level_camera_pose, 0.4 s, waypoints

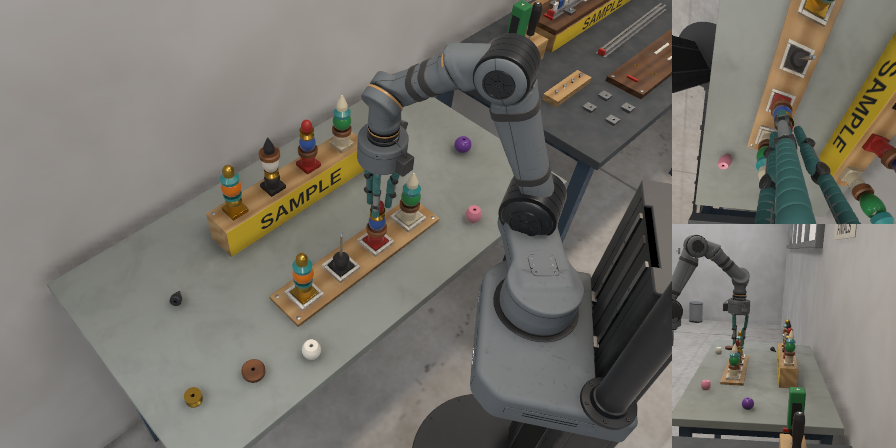R 91 1030 935, 0 100 0, -97 0 -25, 31. Base. Camera 2027, 0 76 65, 100 0 0
R523757484500600500403500475031 B500500500

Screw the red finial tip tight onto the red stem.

R523757484500600500409500458031
